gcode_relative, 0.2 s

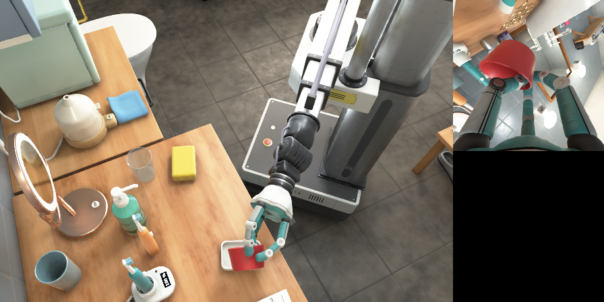R 77 829 154, 7 99 -7, -46 10 88, 6, tips 0 -6 145, 12 7 147, -12 6 147. Camera 53 1050 901, 19 -49 -85, -94 -34 0

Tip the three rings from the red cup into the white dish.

G91 G1 X-0.1 Y0.3 Z-20.3 A0.0 B0.0 C0.0 S0.0
